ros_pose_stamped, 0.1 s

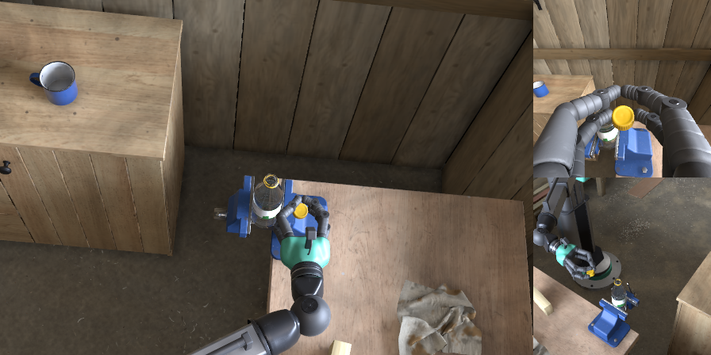R 735 -716 1222, 96 8 -26, 9 -100 0, 0, tips 18 -8 143, 18 5 142, -18 21 147, -18 -20 147. Camera 121 -580 2679, 42 -4 -91, 7 -99 7
pose: {position: {x: 0.7354, y: -0.7160, z: 1.2224}, orientation: {x: -0.794, y: -0.035, z: -0.606, w: 0.026}}
gripper: {position: 0.0000}
thumb: {thumb_x: 0.0184, thumb_y: -0.0076, thumb_z: 0.1428}
index: {index_x: 0.0184, index_y: 0.0054, index_z: 0.1420}
middle: {middle_x: -0.0184, middle_y: 0.0212, middle_z: 0.1466}
ring: {ring_x: -0.0184, ring_y: -0.0198, ring_z: 0.1469}

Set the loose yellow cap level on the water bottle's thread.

pose: {position: {x: 0.7623, y: -0.6960, z: 1.2268}, orientation: {x: -0.780, y: -0.133, z: -0.603, w: 0.104}}
thumb: {thumb_x: 0.0184, thumb_y: -0.0102, thumb_z: 0.1443}
index: {index_x: 0.0184, index_y: 0.0084, index_z: 0.1431}
middle: {middle_x: -0.0184, middle_y: 0.0087, middle_z: 0.1426}
ring: {ring_x: -0.0184, ring_y: -0.0073, ring_z: 0.1424}
